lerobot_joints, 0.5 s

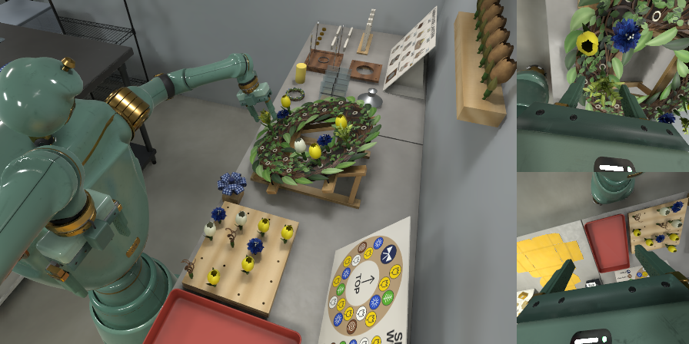R joints 133 42 -79 116 -99 136 -148, 307 -164 432, 0 0 -100, 0 100 0, 110. L joints 147 122 -121 107 108 -103 -68, 334 596 165, 44 -2 -90, 90 1 44, 62. Torso joints 359. Base. Camera 662 -338 971, -24 62 -75, 94 35 -1
{"right_j1.pos": 133.1, "right_j2.pos": 42.2, "right_j3.pos": -79.5, "right_j4.pos": 116.2, "right_j5.pos": -99.1, "right_j6.pos": 136.2, "right_j7.pos": -147.9, "right_grip.pos": 100, "left_j1.pos": 147.1, "left_j2.pos": 121.7, "left_j3.pos": -121.4, "left_j4.pos": 106.9, "left_j5.pos": 107.9, "left_j6.pos": -102.5, "left_j7.pos": -68.0, "left_grip.pos": 56, "t1.pos": 358.6, "forward.pos": 0.0, "left.pos": 0.0, "turn_left.pos": 0.0}

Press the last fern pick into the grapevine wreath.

{"right_j1.pos": 133.2, "right_j2.pos": 42.1, "right_j3.pos": -79.5, "right_j4.pos": 116.1, "right_j5.pos": -99.1, "right_j6.pos": 136.3, "right_j7.pos": -148.0, "right_grip.pos": 100, "left_j1.pos": 146.0, "left_j2.pos": 121.2, "left_j3.pos": -123.3, "left_j4.pos": 106.3, "left_j5.pos": 105.9, "left_j6.pos": -98.3, "left_j7.pos": -69.7, "left_grip.pos": 52, "t1.pos": 358.3, "forward.pos": 0.0, "left.pos": 0.0, "turn_left.pos": 0.0}
